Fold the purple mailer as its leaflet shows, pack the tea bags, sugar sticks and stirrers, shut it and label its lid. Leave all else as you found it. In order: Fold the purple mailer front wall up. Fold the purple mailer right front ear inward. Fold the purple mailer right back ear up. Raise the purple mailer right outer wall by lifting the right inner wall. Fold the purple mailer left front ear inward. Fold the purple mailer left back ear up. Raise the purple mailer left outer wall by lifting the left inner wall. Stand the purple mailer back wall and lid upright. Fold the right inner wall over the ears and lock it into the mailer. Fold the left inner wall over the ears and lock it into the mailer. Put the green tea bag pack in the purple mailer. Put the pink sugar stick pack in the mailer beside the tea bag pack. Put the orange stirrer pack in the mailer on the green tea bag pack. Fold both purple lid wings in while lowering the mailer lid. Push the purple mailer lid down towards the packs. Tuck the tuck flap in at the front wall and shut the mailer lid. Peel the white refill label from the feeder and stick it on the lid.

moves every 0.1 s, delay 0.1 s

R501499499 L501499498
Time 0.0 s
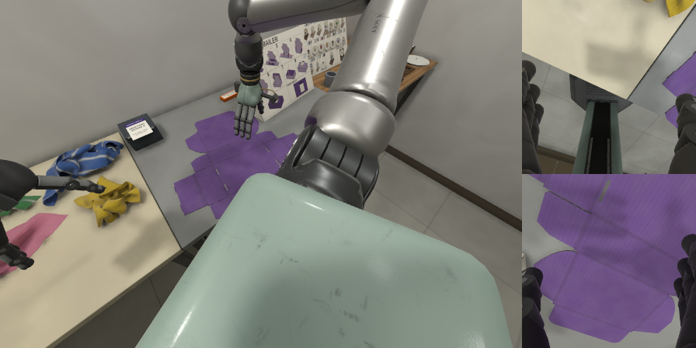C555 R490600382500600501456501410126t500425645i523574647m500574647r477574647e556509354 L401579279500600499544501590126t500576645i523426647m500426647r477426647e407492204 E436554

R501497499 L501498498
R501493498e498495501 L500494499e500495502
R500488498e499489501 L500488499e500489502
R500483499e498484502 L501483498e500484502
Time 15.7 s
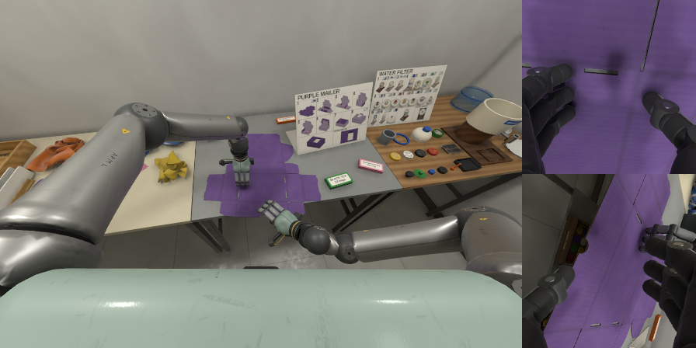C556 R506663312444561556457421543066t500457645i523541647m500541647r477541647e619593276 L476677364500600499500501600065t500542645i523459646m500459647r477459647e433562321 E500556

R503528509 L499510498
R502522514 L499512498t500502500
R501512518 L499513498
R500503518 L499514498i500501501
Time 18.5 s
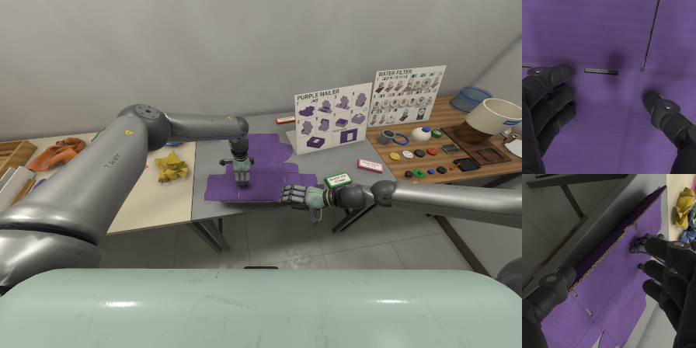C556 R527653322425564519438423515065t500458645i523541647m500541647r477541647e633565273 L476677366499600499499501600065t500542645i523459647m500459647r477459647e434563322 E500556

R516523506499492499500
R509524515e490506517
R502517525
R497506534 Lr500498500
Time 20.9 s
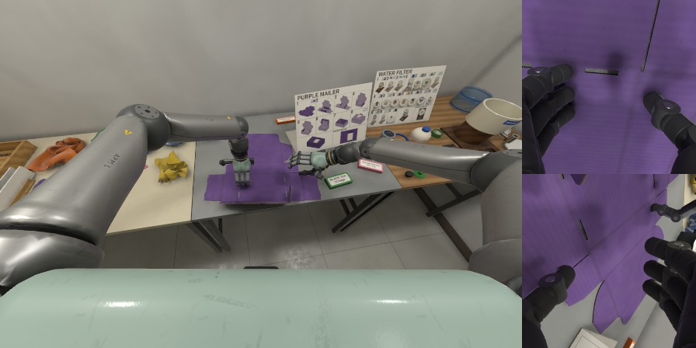C556 R541659370427565520437424518066t500458645i523541647m500541647r477541647e617568296 L476677365500600499499501600066t500543645i523459646m500459647r477459647e434563322 E500556

R506513526500509499500 Lr500501500
R499515511500504499500
R496510503
hold
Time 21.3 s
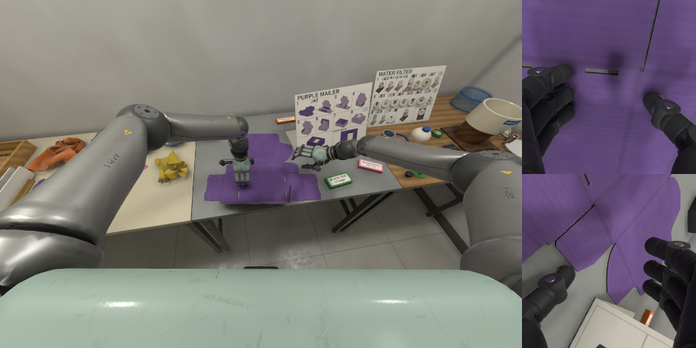C556 R545664381432567529439426527066t500458645i523541647m500541647r477541647e612572298 L476677365500600499499501600066t500543645i523459646m500459647r477459647e434562322 E500556

R498501500
hold
Lt500505502
hold
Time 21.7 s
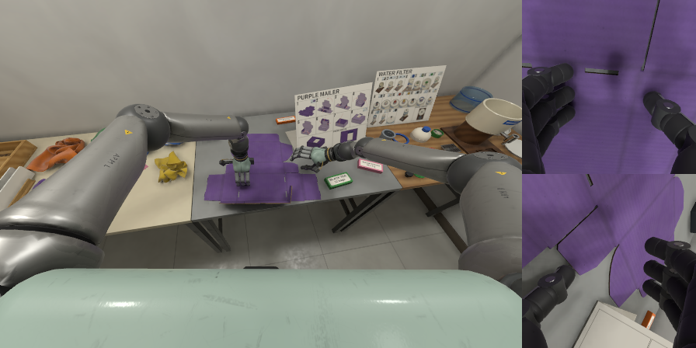C556 R545666381432567529439426527066t500458645i523541647m500541647r477541647e612573298 L476677365500600499499501600066t500543645i523459646m500459647r477459647e434563322 E500556

R499500501
R499501502 Lt500505501
Lm500499501
R499501502 Lm500499500
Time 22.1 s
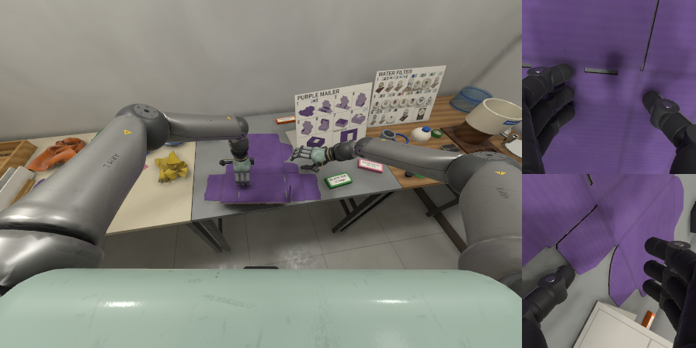C556 R544666382432567529438426527066t500458645i523541647m500541647r477541647e611573299 L476677365499600499499501600065t500542646i523459647m500459647r477459647e434562322 E500556

Lt500505500
hold
hold
R498504502
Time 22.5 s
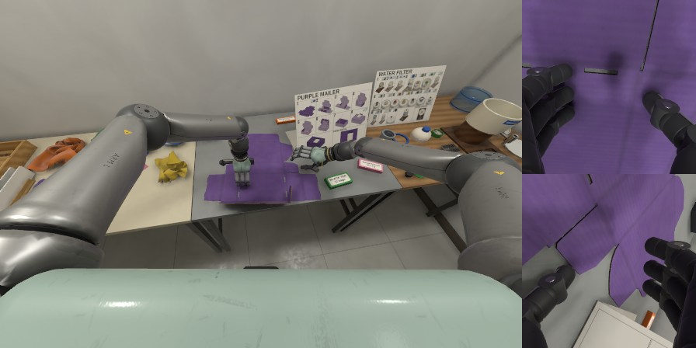C556 R544666382432567529438426527066t500458645i523541647m500541647r477541647e611573299 L476677365499600499499501600066t500542645i523459646m500459646r477458647e434562322 E500556

R497508504 Lr500502500
R496509504
R497506504
hold
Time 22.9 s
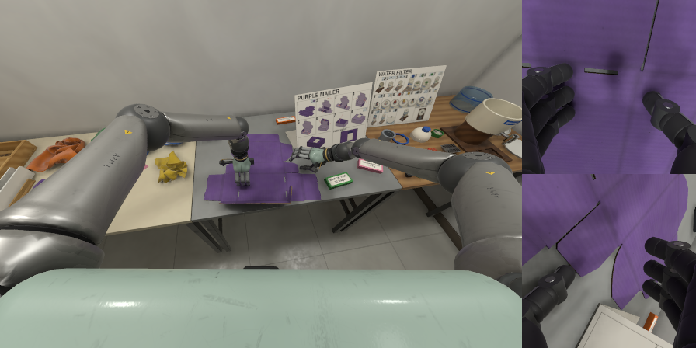C556 R544669383432567529438426527066t500458645i523541647m500541647r477541647e609575300 L476677365499600499499501600066t500542645i523459646m500459646r477459647e434562322 E500556

R499501501
hold
Li500504501
Lm500500501
Lr500502500
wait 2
R499503500 Lr500502500
R499505500
hold
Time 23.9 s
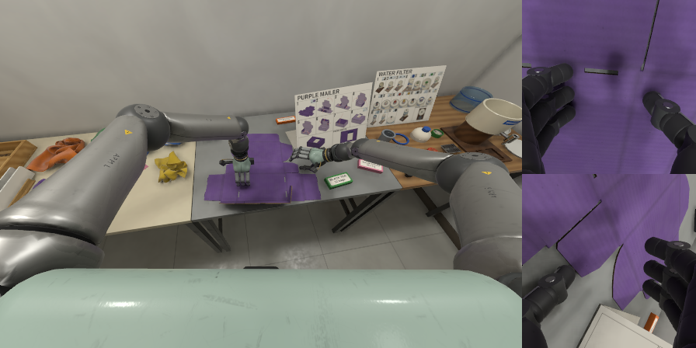C556 R544669383432567530438426527065t500459645i523541647m500541647r477541647e608576300 L476677365499600499499501600066t500542645i523459646m500459647r477459646e434563322 E500556

Rt500497501
R498503501t500496501
Rt500495501
Rt500494501 Lm500499501
Rt500493501 Lr500501500
Rt500493501 Lt500504500
Rt500492501
hold
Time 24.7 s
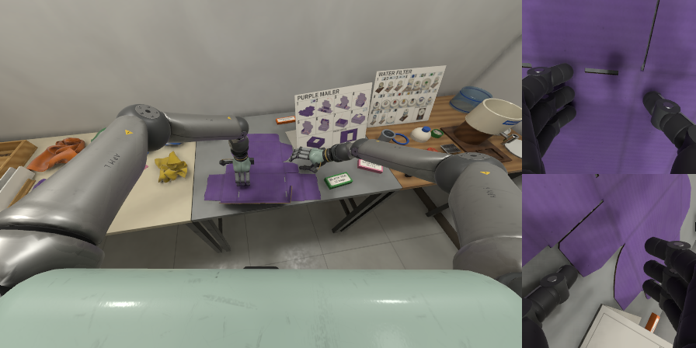C556 R544669384432567529438426527063t500460645i523541647m500541647r477541647e608576301 L476677366499600499499501600066t500543645i523459646m500459647r477460646e434563322 E500556

R494503500t500492500 Lr500501500
R490502500t500492500 Lr500500501
R488502500t500492500 Lr500499500
R490502500t500492500
